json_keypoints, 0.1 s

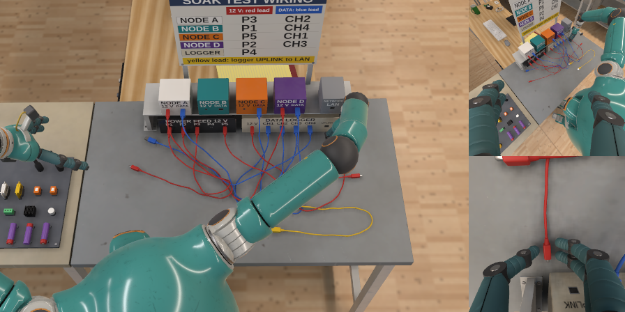R 260 -744 877, 6 1 -100, 38 93 3, 24, tips 0 -20 145, 12 21 146, -12 21 146. L 295 29 1414, 19 -60 -78, -95 -30 0, 126, tips 0 75 145, 12 -74 147, -12 -74 147. Base. Camera -440 -32 2433, 45 -22 -86, -46 -89 -2
{"right": {"points": [252.3, -744.9, 996.6, 251.6, -764.4, 876.2, 268.1, -723.8, 877.5], "thumb": [0.0, -20.2, 144.7], "index": [11.5, 20.8, 146.4], "middle": [-11.5, 20.8, 146.3]}, "left": {"points": [271.8, 101.0, 1507.3, 225.4, 6.7, 1414.0, 364.6, 51.0, 1414.4], "thumb": [0.0, 75.1, 145.4], "index": [11.5, -74.0, 146.6], "middle": [-11.5, -74.0, 146.6]}, "base": [0.0, 0.0, 0.000]}

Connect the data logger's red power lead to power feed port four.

{"right": {"points": [252.1, -744.7, 993.5, 250.9, -764.7, 873.0, 268.1, -722.5, 874.5], "thumb": [0.0, -21.8, 145.1], "index": [11.5, 20.4, 146.3], "middle": [-11.5, 21.4, 146.3]}, "left": {"points": [272.0, 100.7, 1507.1, 225.6, 6.5, 1413.9, 364.8, 50.7, 1414.2]}}
